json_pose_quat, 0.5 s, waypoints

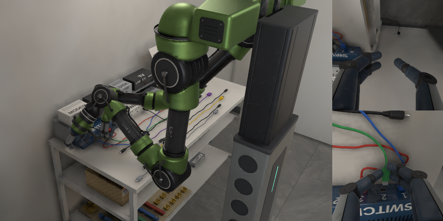R 591 12 816, -3 15 -99, -17 97 15, 7, tips 0 -17 144, 12 6 145, -12 9 146. L 493 276 971, 43 -1 -90, 1 100 0, 24, tips 0 21 145, 12 -20 147, -12 -20 147. Base. Camera -386 951 1764, 49 -70 -51, -81 -59 3
{"right": {"position": [0.591, 0.012, 0.816], "rotation": [0.008, 0.088, -0.993, -0.077], "gripper": 0.007, "thumb": [0.000, -0.017, 0.144], "index": [0.012, 0.006, 0.145], "middle": [-0.012, 0.009, 0.146]}, "left": {"position": [0.493, 0.276, 0.971], "rotation": [0.219, 0.004, 0.976, -0.003], "gripper": 0.024, "thumb": [0.000, 0.021, 0.145], "index": [0.012, -0.020, 0.147], "middle": [-0.012, -0.020, 0.147]}, "base": [0.000, 0.000, 0.000]}

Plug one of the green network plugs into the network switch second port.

{"right": {"position": [0.596, 0.009, 0.815], "rotation": [0.008, 0.085, -0.993, -0.084], "gripper": 0.000, "thumb": [0.000, -0.001, 0.137], "index": [0.012, -0.006, 0.140], "middle": [-0.012, -0.005, 0.140]}, "left": {"rotation": [0.220, 0.004, 0.976, -0.002]}}
